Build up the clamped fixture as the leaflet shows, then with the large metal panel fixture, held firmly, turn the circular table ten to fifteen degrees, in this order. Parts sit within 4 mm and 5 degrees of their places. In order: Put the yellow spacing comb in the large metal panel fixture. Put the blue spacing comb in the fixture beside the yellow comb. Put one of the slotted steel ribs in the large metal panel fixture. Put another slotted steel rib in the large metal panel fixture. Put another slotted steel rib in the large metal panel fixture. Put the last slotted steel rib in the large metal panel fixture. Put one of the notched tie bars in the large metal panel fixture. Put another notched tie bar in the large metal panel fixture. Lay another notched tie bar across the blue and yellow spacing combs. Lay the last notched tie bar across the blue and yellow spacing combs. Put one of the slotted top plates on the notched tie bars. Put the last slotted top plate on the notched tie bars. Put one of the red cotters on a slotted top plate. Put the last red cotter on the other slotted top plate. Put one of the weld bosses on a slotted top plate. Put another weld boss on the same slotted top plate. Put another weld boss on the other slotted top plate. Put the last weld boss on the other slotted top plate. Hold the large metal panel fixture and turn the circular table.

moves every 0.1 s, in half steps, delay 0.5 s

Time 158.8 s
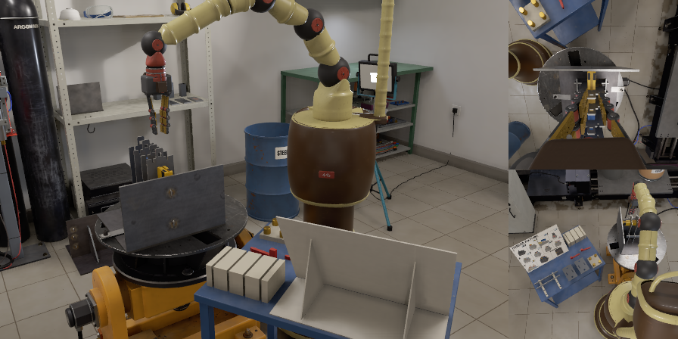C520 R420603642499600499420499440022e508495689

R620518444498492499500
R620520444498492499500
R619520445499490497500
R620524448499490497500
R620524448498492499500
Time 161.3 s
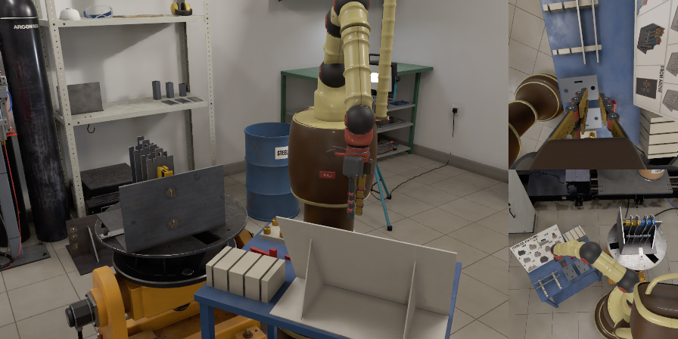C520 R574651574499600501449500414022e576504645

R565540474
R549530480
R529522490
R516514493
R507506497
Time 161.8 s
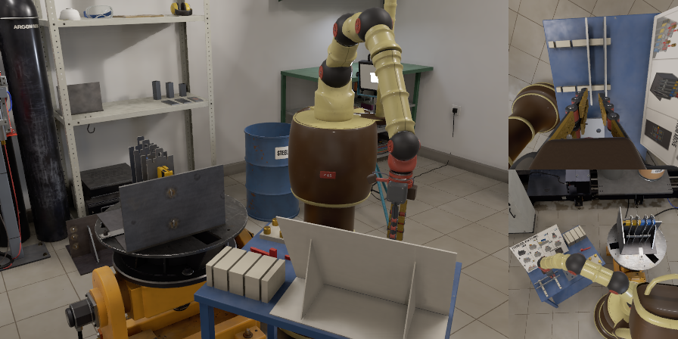C520 R602667563499600501454500411022e592521635

R500500500
hold
hold
hold
hold
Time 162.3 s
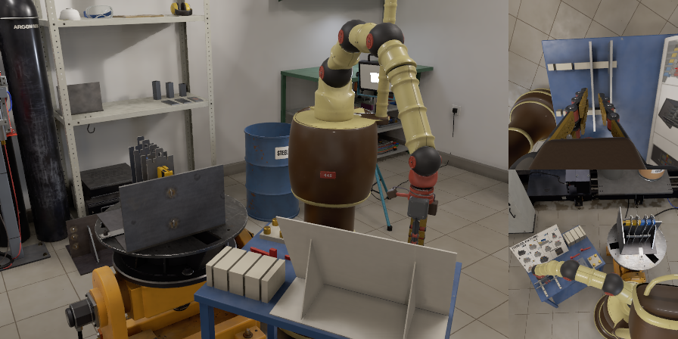C520 R614676558500600500454500411022e599530631

R497496501
R495496501
hold
hold
hold
hold
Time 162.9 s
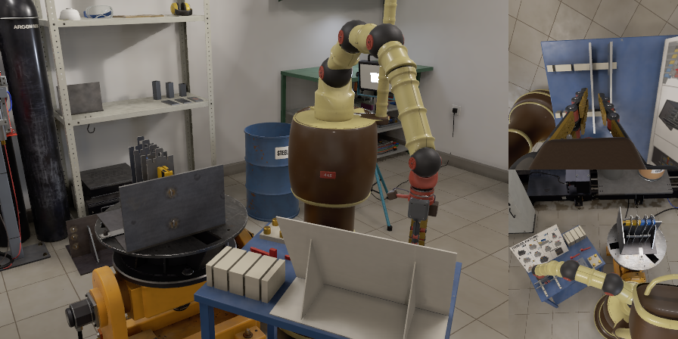C520 R614676558500600500454500411022e599531631

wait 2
R500502504
R501510505
R503522507501500498500
R502528504
R500532504
R498528503
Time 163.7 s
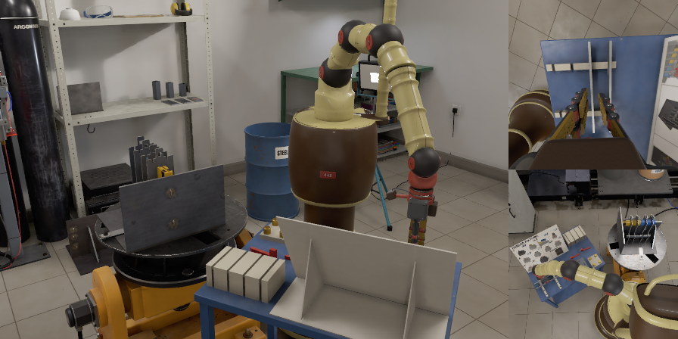C520 R613676558500600500454500411022e599531631

R499520502
R499512502
hold
hold
R499496502500500500478
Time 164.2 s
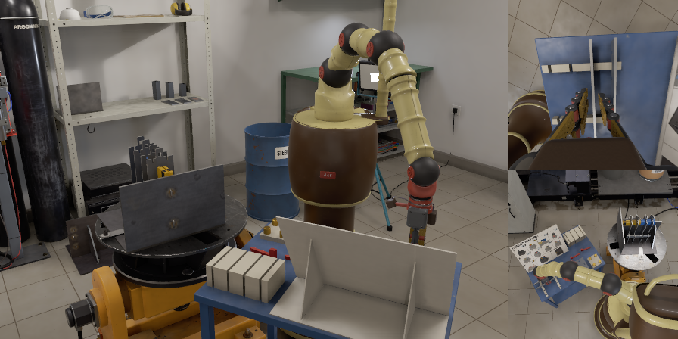C520 R614684559501600501454501411022e599536629

hold
hold
hold
R498496503
hold
hold
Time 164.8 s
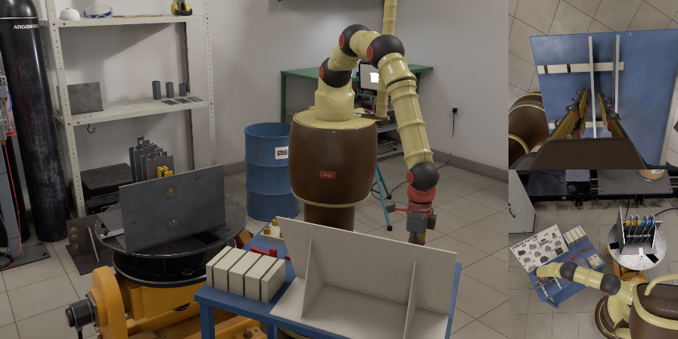C520 R614686558501600501454501411022e599538628

hold
hold
hold
R499494502
R499484502
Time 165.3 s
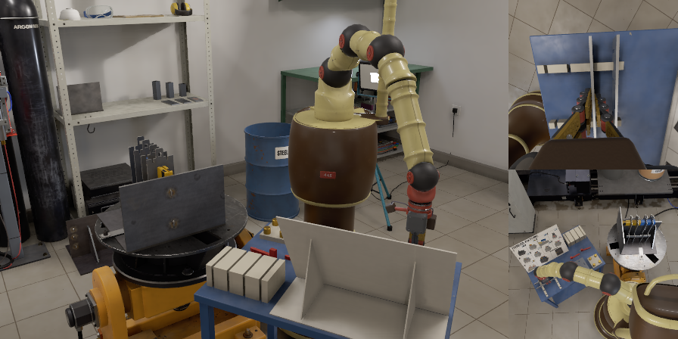C520 R614687559501600501454501411005e599539628

R499474502
R499468502
R499472502
R499482502
R499490502
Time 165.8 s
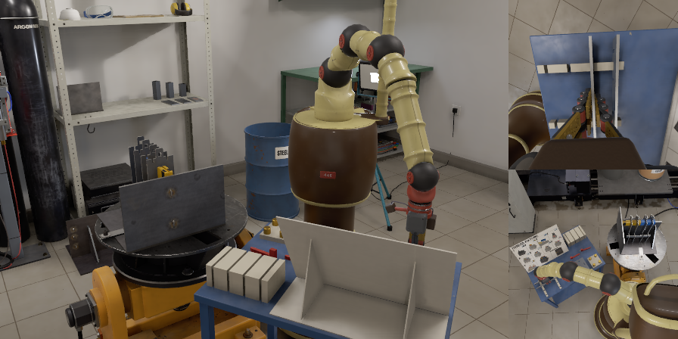C520 R614686559501600501454501411004e599539628

hold
hold
R499482502
R499468502
R499448502
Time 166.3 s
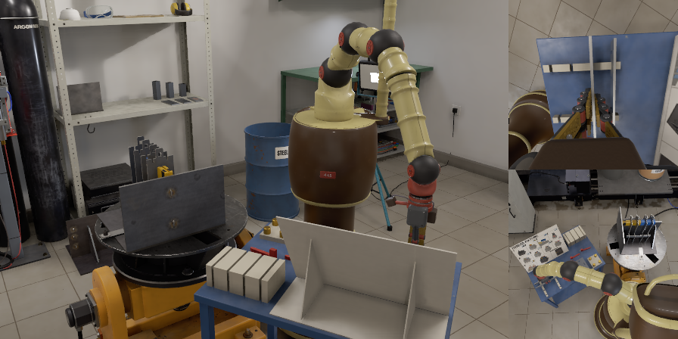C520 R614682559501600501454501411004e599535629

R498440503
R495440504
R488452509
R468458518
R448458529
R421452546500502500500
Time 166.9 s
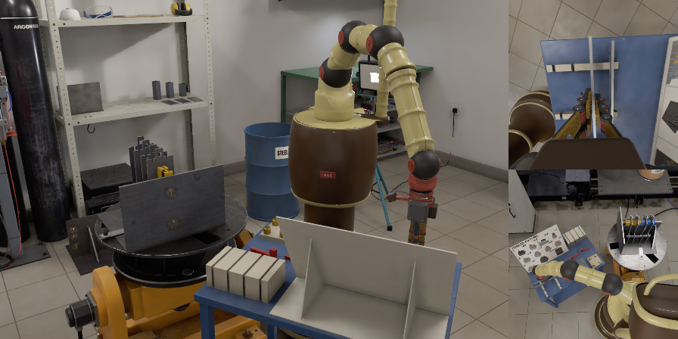C520 R614677559501600501454501411004e599531631

R403446554502504501500
R392442559502506501500
R390446560502508501500
R389448561502510501500
R388448563502510501500
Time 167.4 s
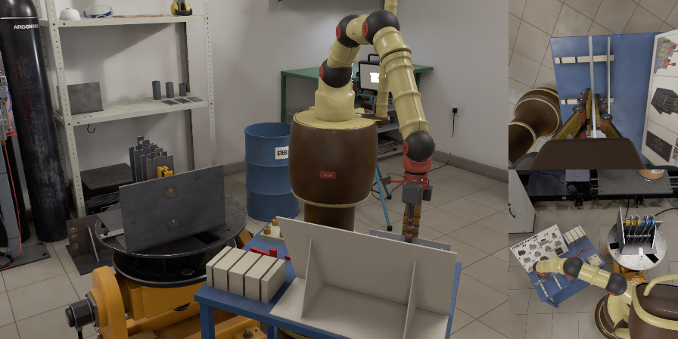C520 R608665562501600500454501411004e595519635

R389448561502510501500
R389448561502510501500
R386448562503510502500
R386448562503510502500
R386450562502512501500
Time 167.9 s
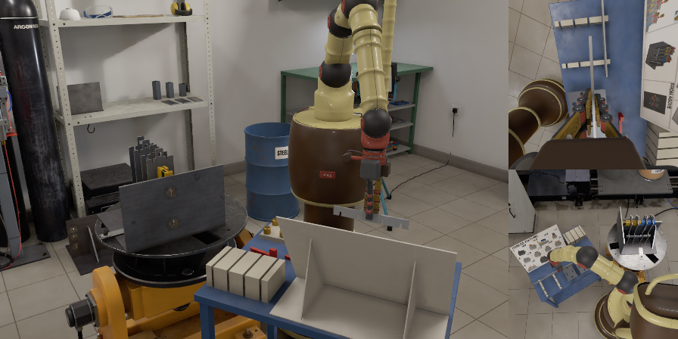C520 R581651577501600500449501414004e580503647

R386452562502512501500
R386452562502510501500
R384454561501510503500
R384454561501510503500
R384456561502510501500
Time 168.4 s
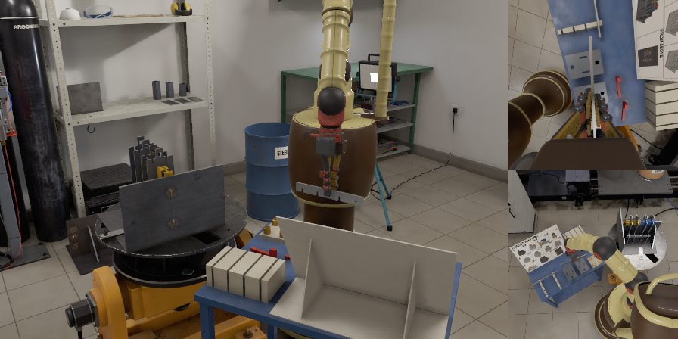C520 R552639593501600500442501419004e565490661

R382456560502510501500
R382460560503512502500
R381464559503512502500
R381468559502510501500
R380472561501510503500
